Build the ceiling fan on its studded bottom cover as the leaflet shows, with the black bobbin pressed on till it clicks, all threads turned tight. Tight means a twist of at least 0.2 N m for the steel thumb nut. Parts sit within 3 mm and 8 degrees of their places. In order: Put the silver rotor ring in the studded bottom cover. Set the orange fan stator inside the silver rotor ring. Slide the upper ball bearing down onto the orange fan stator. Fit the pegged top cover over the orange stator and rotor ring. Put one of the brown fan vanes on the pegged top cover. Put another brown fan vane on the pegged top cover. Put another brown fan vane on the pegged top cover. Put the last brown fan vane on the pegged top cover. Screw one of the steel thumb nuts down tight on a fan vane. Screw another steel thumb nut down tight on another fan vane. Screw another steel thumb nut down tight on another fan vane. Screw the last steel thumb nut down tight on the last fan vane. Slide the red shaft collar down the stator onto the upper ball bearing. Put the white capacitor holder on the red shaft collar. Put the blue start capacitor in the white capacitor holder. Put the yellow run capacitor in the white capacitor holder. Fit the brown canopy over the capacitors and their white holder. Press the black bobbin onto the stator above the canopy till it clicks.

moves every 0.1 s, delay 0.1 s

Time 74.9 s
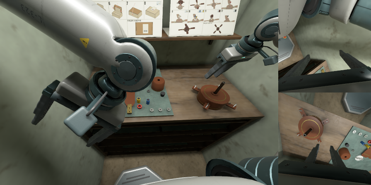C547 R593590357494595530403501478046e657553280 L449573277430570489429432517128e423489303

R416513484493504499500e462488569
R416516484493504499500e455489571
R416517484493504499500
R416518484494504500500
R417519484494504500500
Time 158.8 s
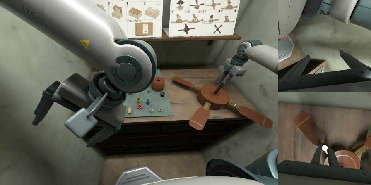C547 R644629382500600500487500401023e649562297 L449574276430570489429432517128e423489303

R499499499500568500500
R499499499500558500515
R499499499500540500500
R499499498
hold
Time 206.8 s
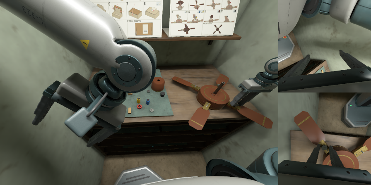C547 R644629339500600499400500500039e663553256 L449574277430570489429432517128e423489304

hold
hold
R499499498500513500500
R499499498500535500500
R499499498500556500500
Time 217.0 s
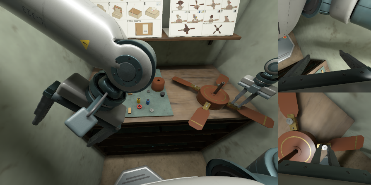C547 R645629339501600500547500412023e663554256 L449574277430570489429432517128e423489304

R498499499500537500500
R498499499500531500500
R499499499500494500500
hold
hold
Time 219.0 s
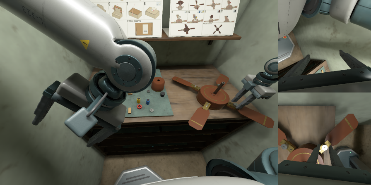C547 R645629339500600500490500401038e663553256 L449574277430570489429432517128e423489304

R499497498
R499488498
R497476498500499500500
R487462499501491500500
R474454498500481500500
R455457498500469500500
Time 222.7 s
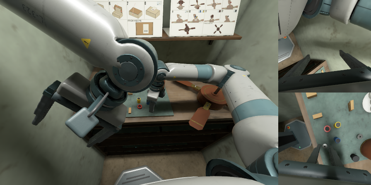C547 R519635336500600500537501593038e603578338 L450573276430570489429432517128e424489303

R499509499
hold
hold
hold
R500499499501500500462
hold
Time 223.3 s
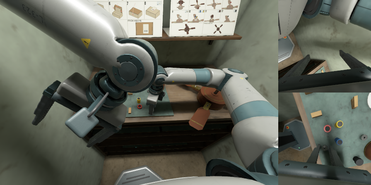C547 R519639336499600500537501593038e603581338 L450573276430570489429432517128e424489303

hold
hold
hold
hold
hold
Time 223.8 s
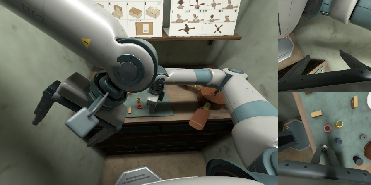C547 R519639336499600500537500593024e604581337 L450573276430570489429432517128e424489303

hold
R499497499
R499493499
R499489499
R499487499
R499489499
hold
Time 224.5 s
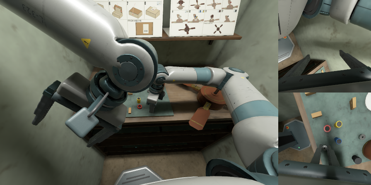C547 R519637336499600500537500593024e604579338 L450573276430570489429432517128e424489303

hold
hold
hold
R500489499
R503478501500498499500
R513463507500492499500
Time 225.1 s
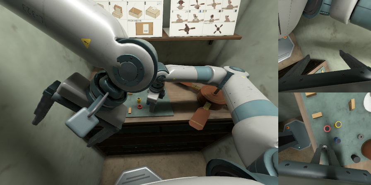C547 R519635336499600500537500593024e603578338 L450573276430570489429432517128e424489303

R525454513499485499500
R541453522499479500500
R554457530499476500500
R564466535500474500500e554476468
R570474538500473500500
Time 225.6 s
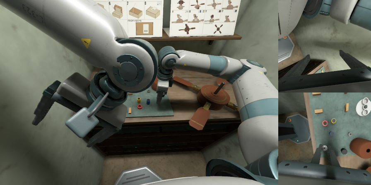C547 R530620342500600500518501598024e613568335 L450573276430570489429432517128e424489303

R572481539501472500500
R573486540501472499500
R573490541501472499500
R573493541501472499500
R574496541500472499500
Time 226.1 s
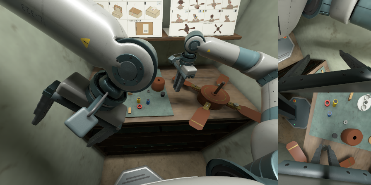C547 R558612358499600499481501598024e632563320 L450573276430570489429432517128e423489303

R574499541501472499500e521494477
R574503541501472499500
R573507540501473499500
R567515537501474499500
R557522531501477499500
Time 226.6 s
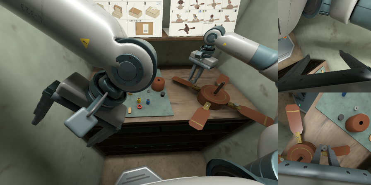C547 R587612374499600499446501584024e640561311 L450573276430570489429432517128e423489303

R540526522501483499500
R523526513
R510518506
R503509502501498499500
hold
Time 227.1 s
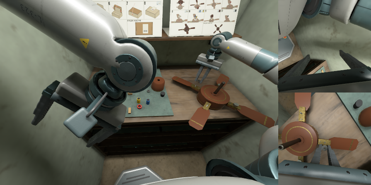C547 R603621383500600499430501571024e642564308 L449573276430570489429432517128e423489303

R499500499
hold
hold
R498499498
R497500496
R496500495
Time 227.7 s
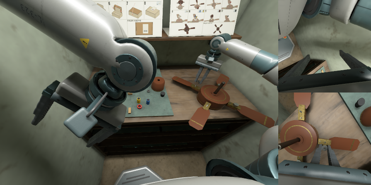C547 R603623384500600500429500570024e642564308 L450573276430570489429432517128e423489303

R495501494
R494501494
R494502494
R495502494
R496503495
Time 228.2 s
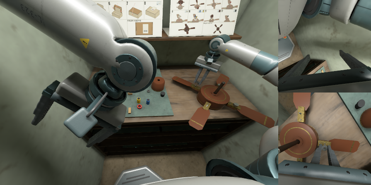C547 R602623382500600500429500570024e642564308 L450573276430570489429432517128e423489303

R496504496
R497505497
R498506498
R499506498
R499506499
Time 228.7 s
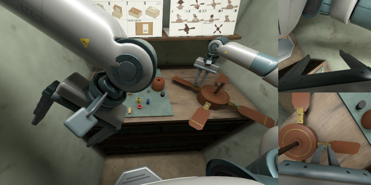C547 R601626381500600500429501570024e642565307 L450573276430570489429432517128e423489303

R499506499
R499506499
R499505499
R499504499
hold
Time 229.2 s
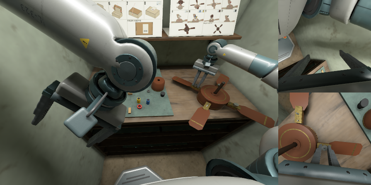C547 R601628381500600500429501570024e642566307 L450573276430570489429432517128e423489303

R499499499
hold
hold
hold
hold
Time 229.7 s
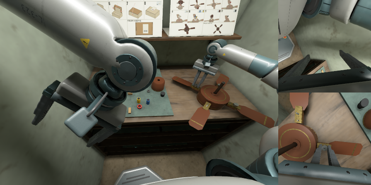C547 R601628381500600500429501570023e642566307 L450573276430570489429432517128e423489303

hold
R499499499500522500500
R499499499500544500500
R499499499500562500500
R499499499500569500500
R499499498500571500500
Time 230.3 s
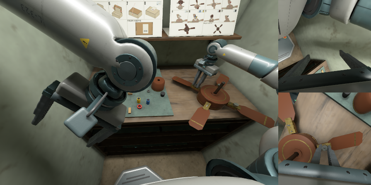C547 R601628381500600499466501594023e642567307 L450573276430570489429432517128e423489303

R499499498500572500500
R499499498500572500500
R499499498500572500500e500500500
R498499498500572500500
R498499498500572500500
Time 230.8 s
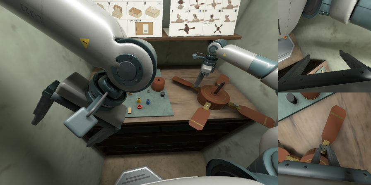C547 R601628381500600500559501581023e642567307 L450573276430570489429432517128e423489303

R498499498500572500500
R498499498500572500500
R498499498500572500500
R498499498500572500500
R498499498500572500500e499501501
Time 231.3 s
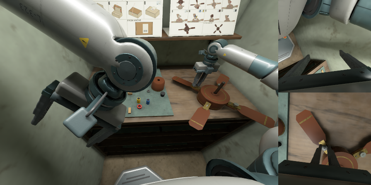C547 R601628381499600500600501497023e642568307 L449573276430570489429432517128e423489303

R498499498500572500500
R498499498500572500500
R498499498500572500500
R498499498500572500500
R498499498500572500500
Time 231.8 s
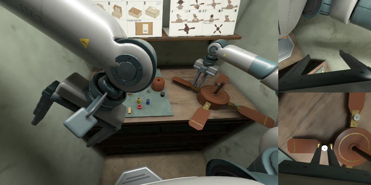C547 R601629381500600501553501415023e643568306 L449573276430570489429432517128e423489303

R498499499500572500500e498499503
R498499499500571500500
R498499499500565500500
R498499499500555500515
R498499499500537500500
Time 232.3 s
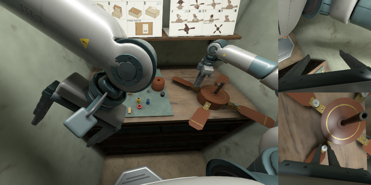C547 R601629381500600501462501407026e642568307 L449573276430570489429432517128e423489303

R499499499500521500500
hold
R500499499500499500500
R499498499500477500500
R499498499500454500500
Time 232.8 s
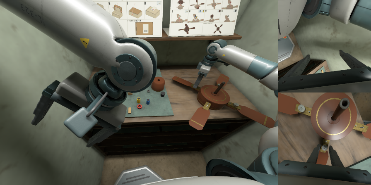C547 R601629381500600500442500419038e642569307 L450573276430570489429432517128e423489303

R499498499500436500500
R499498499500428500500
R499498498500425501500
R499499498500424501500
R499499498500424501500
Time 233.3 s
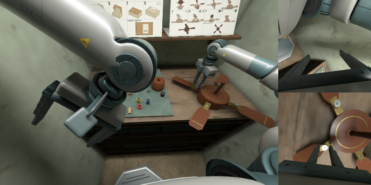C547 R601629381500600500523500403038e642569307 L450573276430570489429432517128e423489303

R499499499501424500500e499497502
R499498499501424500500
R499498499501424500500
R499498498500424500500
R499498499500424500500
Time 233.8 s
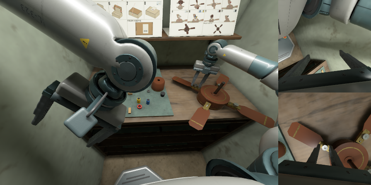C547 R601629381499600500595501470038e643568307 L450573276430570489429432517128e423489303

R499498499500423500500
R499498499500423500500
R500499499500423500500
R500499498500424500500e499497502
R500499499500424500500
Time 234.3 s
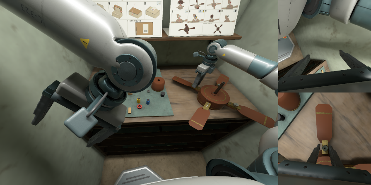C547 R601629381500600499574501567038e642568307 L450573276430570489429432517128e423489303

R499498499500424500500
R499498499500424500500
R499498499500424500500
R499498498500424500500
R500498498500424500500
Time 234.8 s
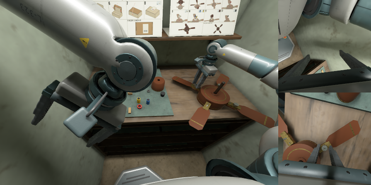C547 R601628381500600500480501598038e642567307 L450573276430570489429432517128e423489303

R500498499500424500500
R500499499500424500500e499496502
R499499499500424500500
R499499499500425500500
R499499499500431500500
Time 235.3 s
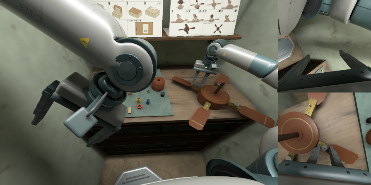C547 R601628381500600500406500533038e643566307 L450573276430570489429432517128e423489303

R499498499500441500500
R499498499500460500500
hold
hold
hold
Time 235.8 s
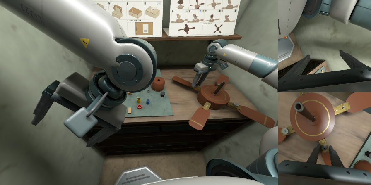C547 R601628381500600500404500471038e643566307 L450573276430570489429432517128e423489303

hold
hold
R499499499500500500462
hold
hold
hold
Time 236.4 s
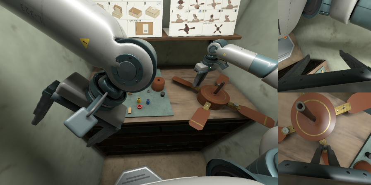C547 R601628381500600500405500470023e643566307 L450573276430570489429432517128e423489303

R499499498500512500500
R499499498500534500500
R499499498500556500500
R499499498500569500500
R499499498500574500500
R499499498500575500500e498499503
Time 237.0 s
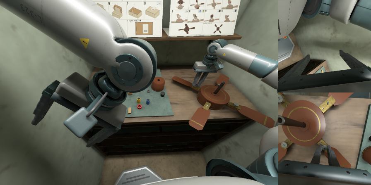C547 R601628381500600500401500516023e642566307 L450573276430570489429432517128e423489303

R499499498500576500500
R499499498500576500500
R498499498500577500500
R498499498500576500500
R498499498500576500500
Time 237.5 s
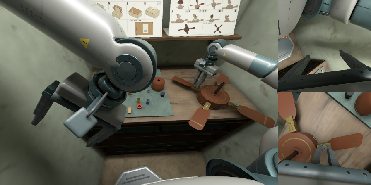C547 R601628381500600500453500588023e643566307 L449573276430570489429432517128e423489303

R498499498499576500500
R498499499499576500500
R498499499499576500500
R498499499500576500500e499501501
R498499499500577500500
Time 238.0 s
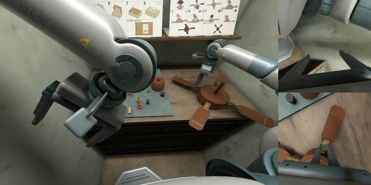C547 R601629381500600500560500580023e642568307 L449573276430570489429432517128e423489303

R498499499500577501500
R498499499500576501500
R498499499500576500500
R498499499500576500500
R498499499500576500500e500499500
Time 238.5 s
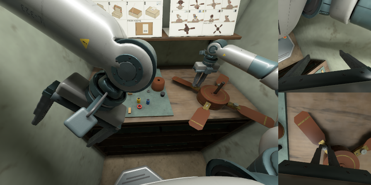C547 R601629381500600500599500489023e642568307 L449573276430570489429432517128e423489303

R499499499501576500500
R499499499501576500500
R499499499501577500500
R499499499500577500500
R499499499500576500500
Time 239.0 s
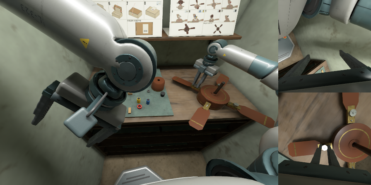C547 R601629381500600500541500409023e643568307 L449573276430570489429432517128e423489303

R499499499500572500500
R499499499500564500500
R499499499500549500515
R499499499500530500500
hold
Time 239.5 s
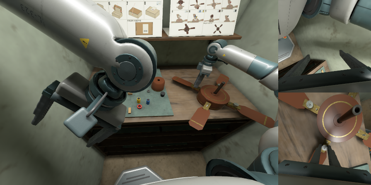C547 R601629381500600500452500412038e642569307 L450573276430570489429432517128e423489303

hold
R499498499501489500500
R499498499501466500500
R499498499500445500500e499496502
R499499499500431500500
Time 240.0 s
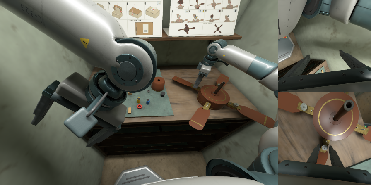C547 R601629381500600501450501413038e642569307 L450573276430570489429432517128e423489303

R499499499500426500500
R499499498500424500500
R500498498500424500500
R500498498500424500500
R499498499501424500500
